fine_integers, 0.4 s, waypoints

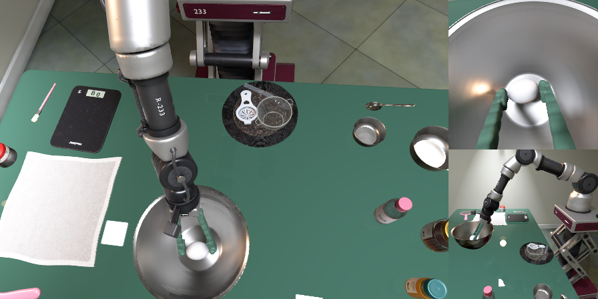R 745 4 809, 48 9 -87, 17 -98 -1, 55. Camera 802 151 1576, -38 -14 -92, -12 99 -9
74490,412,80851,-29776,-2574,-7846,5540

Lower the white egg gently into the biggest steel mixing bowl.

75083,482,78451,-29774,-2574,-7910,5169
